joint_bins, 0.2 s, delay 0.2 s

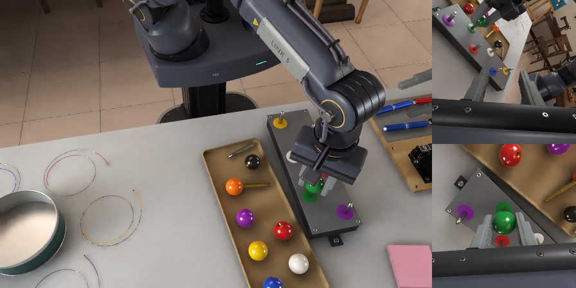R joints -26 62 -21 52 -1 74 66, 618 -52 81, 0 0 -100, -77 -64 0, 34. L joints 27 57 41 52 10 94 -48, 570 154 186, -23 -88 -42, -68 -16 72, 45. Torso joints 428. Camera 870 -350 664, -56 22 -80, 37 93 0

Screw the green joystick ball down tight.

122 131 112 128 143 128 206 0 128 128 128 128 128 128 128 105 128
